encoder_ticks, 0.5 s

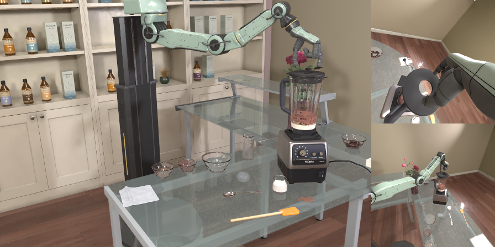R joints -8 76 47 7 -87 -9, 893 157 548, 0 0 -100, 95 33 0, 53, tips 19 7 149, 19 105 150, 8 53 89, -13 48 80. Torso joints 719. Camera 1583 -1383 778, -65 70 -29, 74 68 -4
1958,2917,2577,2124,1063,1943,53,19,7,149,19,105,150,8,53,89,-13,48,80,719

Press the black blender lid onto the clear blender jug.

1958,2907,2582,2124,1069,1942,53,19,7,149,19,105,150,8,53,89,-13,48,80,719
